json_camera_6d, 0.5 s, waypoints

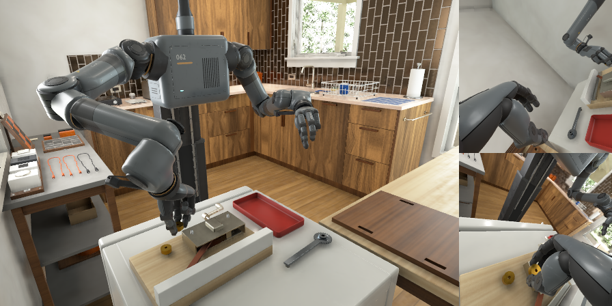R -125 172 665, 5 95 32, 29 -32 90, 17, tips 17 30 123, 25 62 124, 6 64 124, -14 43 56. L 237 -39 852, 6 94 -33, 13 32 94, 47, tips 17 -15 124, 26 -79 125, 6 -79 124, -13 -40 67. Camera 482, -4 -94 -33
{"right": {"position": [-0.125, 0.172, 0.665], "rotation": [-0.957, -0.050, 0.285, 0.285, -0.319, 0.904], "gripper": 0.017, "thumb": [0.017, 0.030, 0.123], "index": [0.025, 0.062, 0.124], "middle": [0.006, 0.064, 0.124], "ring": [-0.014, 0.043, 0.056]}, "left": {"position": [0.237, -0.039, 0.852], "rotation": [-0.989, 0.103, 0.103, 0.131, 0.315, 0.940], "gripper": 0.047, "thumb": [0.017, -0.015, 0.124], "index": [0.026, -0.079, 0.125], "middle": [0.006, -0.079, 0.124], "ring": [-0.013, -0.040, 0.067]}}

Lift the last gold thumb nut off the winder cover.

{"right": {"position": [-0.162, 0.184, 0.637], "rotation": [-0.212, -0.305, 0.928, 0.976, -0.116, 0.185], "gripper": 0.002, "thumb": [0.019, 0.048, 0.117], "index": [0.024, 0.053, 0.121], "middle": [0.006, 0.053, 0.120], "ring": [-0.014, 0.043, 0.056]}, "left": {"position": [0.129, 0.023, 0.795], "rotation": [-0.896, 0.004, 0.445, 0.445, 0.044, 0.895], "gripper": 0.048, "thumb": [0.017, -0.015, 0.124], "index": [0.027, -0.079, 0.125], "middle": [0.006, -0.079, 0.124], "ring": [-0.013, -0.040, 0.067]}}
